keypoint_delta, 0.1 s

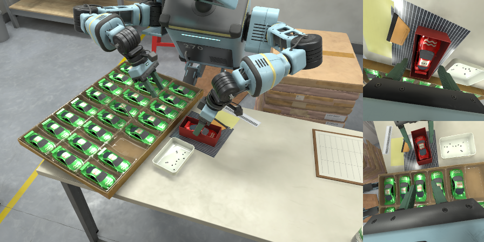R -90 678 863, 45 87 -21, -43 1 -90, 40. L 69 763 771, -31 94 15, -43 0 -90, 77. Camera 819, 0 69 72, 100 0 0

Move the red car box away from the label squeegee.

R500499500 L499518500500500500499500500
